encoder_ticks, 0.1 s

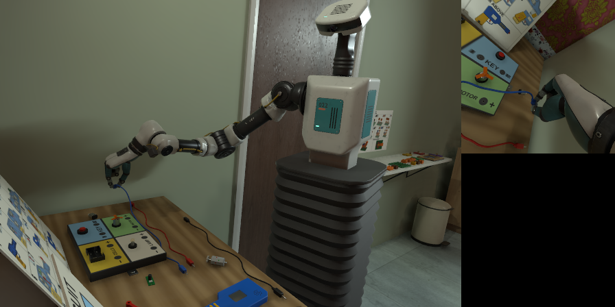R joints 10 48 92 19 -67 25, 477 -574 121, -2 -25 -97, 91 -40 8, 1, tips 15 35 124, 16 57 126, 6 44 64, -10 43 57, -21 42 52. Torso joints 350. Base. Camera 1079 367 501, -78 -58 -22, -61 79 7
2165,2594,3099,2261,1282,2329,1,15,35,124,16,57,126,6,44,64,-10,43,57,-21,42,52,350,0,0,2048

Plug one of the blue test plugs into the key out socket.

2213,2620,3065,2410,1316,2381,0,17,48,120,18,45,121,6,45,64,-10,43,56,-21,42,52,350,0,0,2048
